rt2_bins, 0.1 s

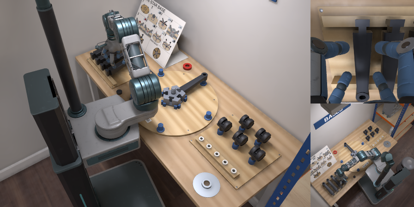R 238 482 87, 0 1 -100, 56 83 1, 69, tips 0 -44 157, 44 0 158, 0 44 157, -43 0 157. Base. Camera -83 -820 1130, 27 63 -73, 91 -41 -1

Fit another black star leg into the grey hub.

0 128 128 121 128 128 128 146 128 128 128 128 128 128 128 128 128 128 128 128 128 128 128
